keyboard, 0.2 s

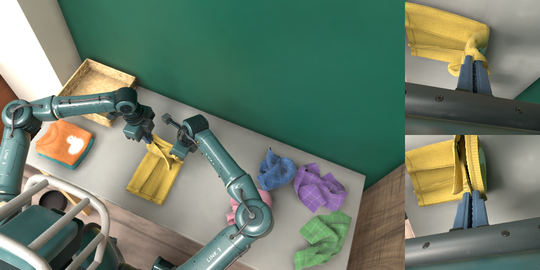R -41 1007 493, -28 95 11, 38 0 93, 3. L -137 1006 532, 22 97 -10, 39 0 92, 3. Base. Camera 1911, 4 88 48, 100 -5 0

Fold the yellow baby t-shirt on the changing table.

R> d3 w8 x3 L> d4 w8 z2 B -9 0 0.0
